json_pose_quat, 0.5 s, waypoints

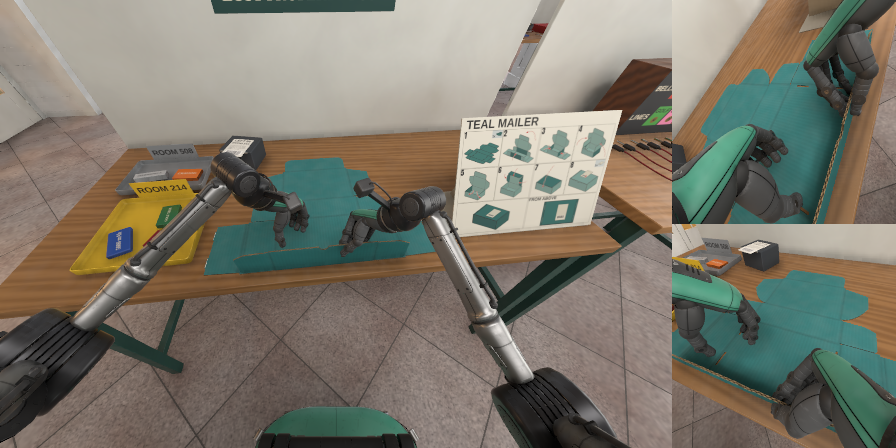R 478 -16 838, -31 50 -81, 95 19 -25, 0, tips 16 33 123, 21 45 124, 4 48 124, -12 52 120, -27 49 108. L 509 108 848, -16 6 -99, -85 51 17, 52, tips 15 -14 124, 21 -84 126, 4 -80 125, -12 -80 122, -28 -82 109. Base. Head 0 39. Camera 146 1 1279, 68 0 -73, 0 -100 0
{"right": {"position": [0.478, -0.016, 0.838], "rotation": [0.296, -0.630, -0.712, -0.088], "gripper": 0.000, "thumb": [0.016, 0.033, 0.123], "index": [0.021, 0.045, 0.124], "middle": [0.004, 0.048, 0.124], "ring": [-0.012, 0.052, 0.120], "little": [-0.027, 0.049, 0.108]}, "left": {"position": [0.509, 0.108, 0.848], "rotation": [0.057, 0.492, -0.866, -0.065], "gripper": 0.052, "thumb": [0.015, -0.014, 0.124], "index": [0.021, -0.084, 0.126], "middle": [0.004, -0.080, 0.125], "ring": [-0.012, -0.080, 0.122], "little": [-0.028, -0.082, 0.109]}, "base": [0.000, 0.000, 0.000], "head": [0.002, 0.682]}

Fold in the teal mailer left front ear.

{"right": {"position": [0.478, -0.018, 0.829], "rotation": [0.296, -0.632, -0.712, -0.082], "thumb": [0.017, 0.066, 0.108], "index": [0.017, 0.021, 0.110], "middle": [0.005, 0.039, 0.119], "ring": [-0.012, 0.050, 0.119]}, "left": {"position": [0.491, 0.157, 0.877], "rotation": [0.107, 0.598, -0.793, 0.040], "gripper": 0.051, "index": [0.021, -0.080, 0.125]}}
